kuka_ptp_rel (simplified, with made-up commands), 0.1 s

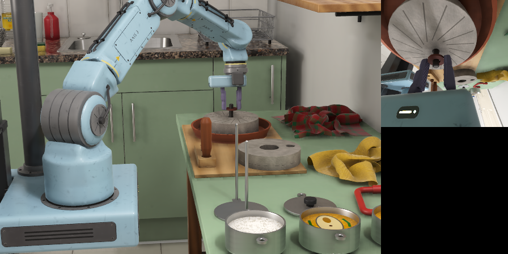R joints -61 53 -23 69 -11 81 108, 475 454 874, 0 -17 -98, 100 -1 0, 31. Torso joints 454. Camera 194 -1308 1285, 8 96 -26, 100 -9 -2

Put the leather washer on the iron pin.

PTP_REL {A1 0.02, A2 0.52, A3 0.11, A4 0.41, A5 0.57, A6 -1.15, A7 0.37}
GRIP(0.3)
